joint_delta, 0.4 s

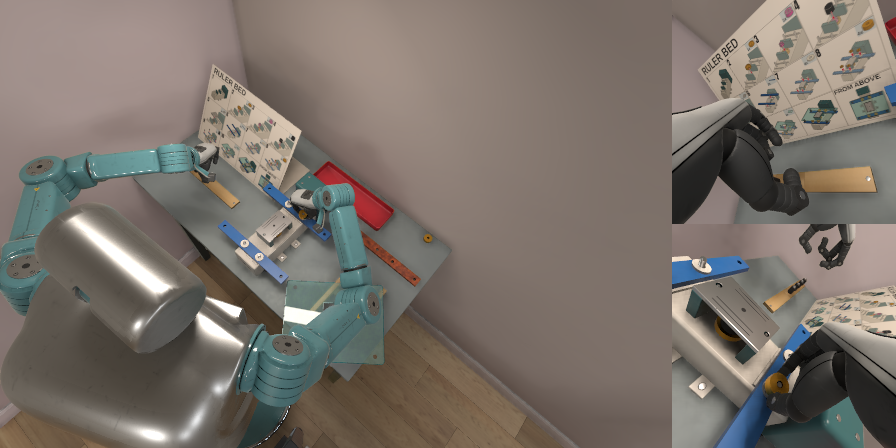R joints 48 24 -36 88 64 -80 -36, 520 -114 98, 0 0 -100, 32 95 0, 10, tips 12 29 124, 15 65 125, 7 44 67. L joints 75 43 -77 109 40 -81 72, 541 185 151, 0 0 -100, -99 -11 0, 21, tips 17 -22 106, 17 -72 107, 6 -43 74. Torso joints 319. Base. Camera 19 -303 1120, 44 7 -90, 30 -95 7

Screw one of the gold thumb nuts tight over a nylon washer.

R466508509563415528646490t508529488i505471488m500501496 L500500500500500500500501t500500500i500500500m500500500 B500500500
